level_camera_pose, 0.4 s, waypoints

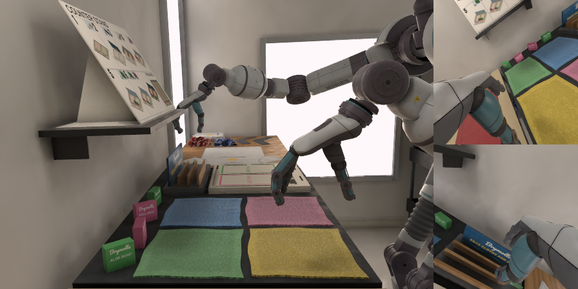R -125 196 1466, 0 100 0, -100 0 7, 63, tips 22 16 153, 30 100 155, 6 100 154. L 193 238 686, 1 100 -1, 100 -1 -6, 119, tips 21 14 152, 30 -130 154, 6 -130 154. Base. Camera 434, -1 18 98, 100 4 0
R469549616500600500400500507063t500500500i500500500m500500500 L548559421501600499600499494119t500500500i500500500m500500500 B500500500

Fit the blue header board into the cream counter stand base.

R462554618500600501400500507040t500511500i500487500m500487500 L548559422
